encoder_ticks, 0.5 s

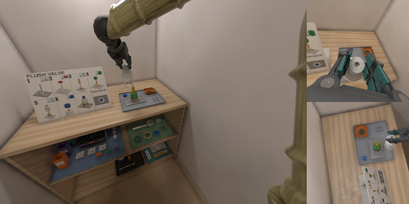R joints 153 7 53 97 102 58 85, 770 106 314, 74 -7 -67, -9 -100 0, 39. Torso joints 402. Base. Camera 139 -7 451, 84 -7 -54, -8 -100 0
3786,2132,2646,3156,3206,2705,3016,39,402,0,0,2048

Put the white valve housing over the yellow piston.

3718,2126,2624,3061,3190,2688,2952,30,402,0,0,2048
